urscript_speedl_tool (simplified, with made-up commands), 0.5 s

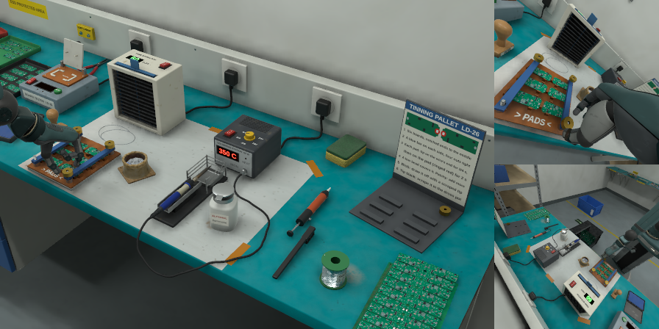R -421 856 1150, 0 100 0, 82 0 58, 19, tips 15 23 124, 15 70 125, 6 44 74. Base. Camera 917, 0 60 80, 100 0 0

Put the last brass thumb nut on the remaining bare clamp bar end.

speedl(in_tool([-0.107, 0.071, -0.090, -0.03, 0.11, 0.37]), a=5)
rq_move(204)
set_thumb([0.000, 0.000, 0.000])
set_index([0.000, 0.000, 0.000])
set_middle([0.000, 0.000, 0.000])
set_base([0.000, 0.000, 0.000])
